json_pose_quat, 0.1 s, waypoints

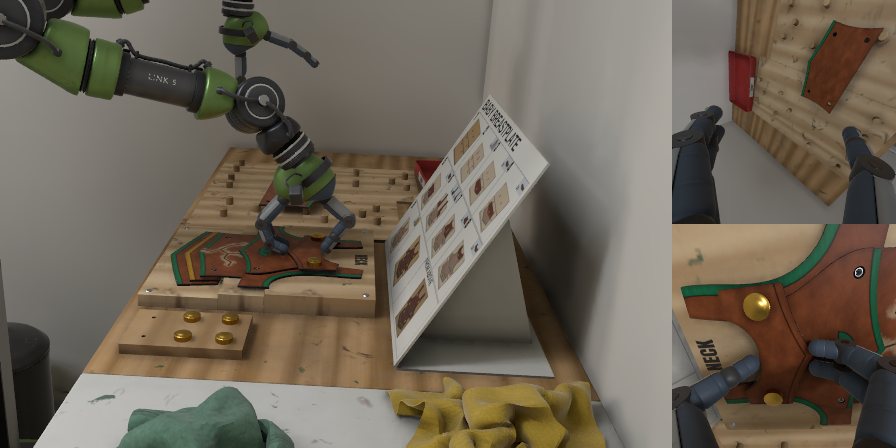R 492 -140 8, 4 0 -100, -100 8 -4, 48, tips 0 -33 130, 12 32 131, -12 32 130. L 443 269 196, 58 8 -81, -80 -11 -59, 126, tips 0 75 145, 12 -74 147, -12 -74 147. Base. Camera 465 -1261 453, 6 94 -33, 100 -5 4
{"right": {"position": [0.492, -0.140, 0.008], "rotation": [0.012, -0.680, 0.733, -0.014], "gripper": 0.048, "thumb": [0.000, -0.033, 0.130], "index": [0.012, 0.032, 0.131], "middle": [-0.012, 0.032, 0.130]}, "left": {"position": [0.443, 0.269, 0.196], "rotation": [0.235, -0.716, 0.625, -0.202], "gripper": 0.126, "thumb": [0.000, 0.075, 0.145], "index": [0.012, -0.074, 0.147], "middle": [-0.012, -0.074, 0.147]}, "base": [0.000, 0.000, 0.000]}

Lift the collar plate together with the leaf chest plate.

{"right": {"position": [0.491, -0.140, 0.008], "rotation": [0.013, -0.676, 0.736, -0.015], "gripper": 0.046, "thumb": [0.000, -0.030, 0.130], "index": [0.012, 0.029, 0.131], "middle": [-0.012, 0.029, 0.131]}, "left": {"position": [0.442, 0.269, 0.196]}}
